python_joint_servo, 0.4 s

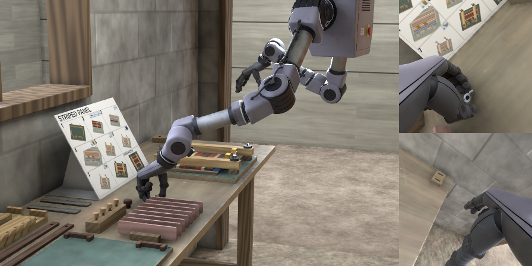R joints 6 20 122 17 -90 10, 480 -340 237, 0 0 -100, 100 0 0, 96, tips 15 -12 123, 26 105 124, 5 106 125, -16 106 122, -40 102 103. L joints -4 47 68 72 -38 -33, 398 615 15, 0 0 -100, -100 6 0, 30, tips 15 -24 124, 23 -70 125, 5 -69 125, -11 -40 66, -27 -37 60. Torso joints 582. Base. Camera -566 2162 597, 45 -87 -20, -89 -46 1
right.servo_j([0.105, 0.348, 2.133, 0.297, -1.565, 0.183])
right.gripper.move(0.096)
right.move_thumb(0.015, -0.012, 0.123)
right.move_index(0.026, 0.105, 0.124)
right.move_middle(0.005, 0.106, 0.125)
right.move_ring(-0.016, 0.106, 0.122)
right.move_little(-0.040, 0.102, 0.103)
left.servo_j([-0.076, 0.826, 1.181, 1.248, -0.655, -0.583])
left.gripper.move(0.030)
left.move_thumb(0.015, -0.024, 0.124)
left.move_index(0.023, -0.070, 0.125)
left.move_middle(0.005, -0.069, 0.125)
left.move_ring(-0.011, -0.040, 0.066)
left.move_little(-0.027, -0.037, 0.060)
torso.move(0.582)
base.move(0.000, 0.000, 0.000)

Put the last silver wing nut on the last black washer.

left.servo_j([-0.077, 0.826, 1.182, 1.248, -0.655, -0.584])
left.gripper.move(0.022)
left.move_thumb(0.015, -0.028, 0.124)
left.move_index(0.023, -0.066, 0.125)
left.move_middle(0.005, -0.064, 0.125)
